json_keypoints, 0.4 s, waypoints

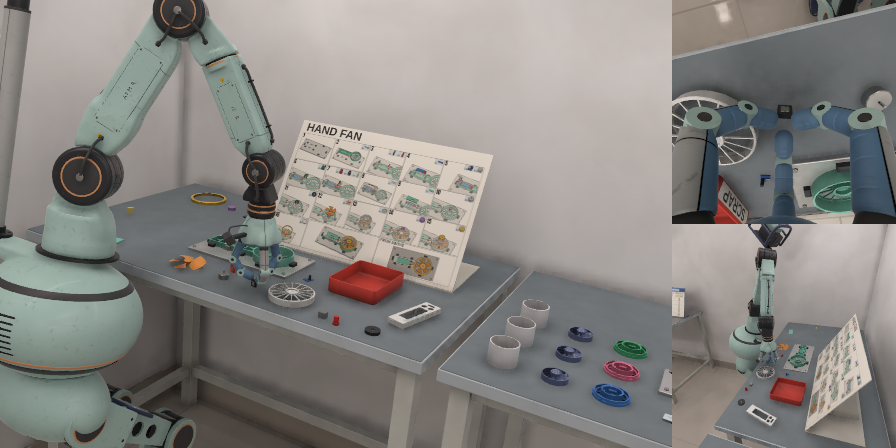R 156 -298 22, 0 0 -100, 66 75 0, 14, tips 0 -15 133, 13 9 133, -12 7 131. Base. Camera -1092 -1137 646, 84 44 -30, 49 -87 9
{"arm": {"points": [155.4, -298.2, 142.4, 144.8, -310.9, 22.4, 167.0, -285.8, 22.4], "thumb": [0.0, -15.0, 133.2], "index": [13.0, 8.9, 132.9], "middle": [-11.7, 6.6, 130.9]}, "base": [0.0, 0.0, 0.000]}

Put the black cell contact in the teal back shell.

{"arm": {"points": [155.4, -298.3, 154.4, 149.3, -305.9, 34.4, 162.5, -290.8, 34.4], "thumb": [0.0, -12.3, 131.0], "index": [10.4, 5.7, 131.0], "middle": [-11.5, 6.4, 130.7]}, "base": [-0.2, -0.2, 0.000]}
